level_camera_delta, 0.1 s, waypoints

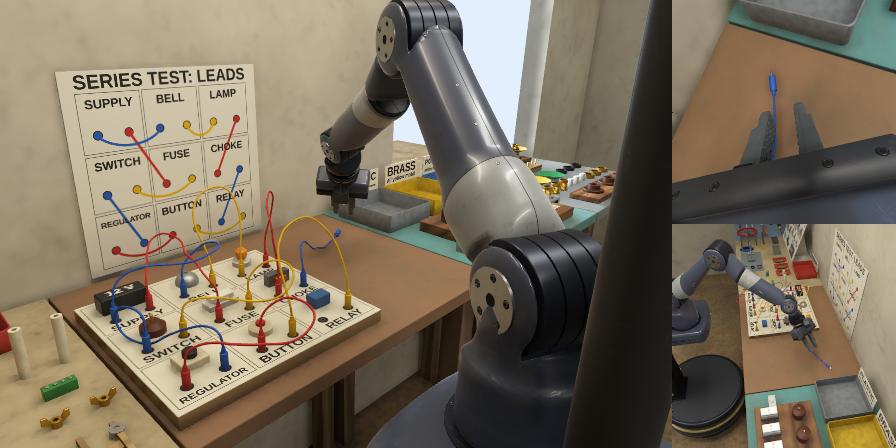R 18 369 1113, 3 80 59, 99 6 -12, 24. Base. Camera 467, 0 34 94, 100 0 0

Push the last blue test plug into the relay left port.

R496507507505494495500 B500501500
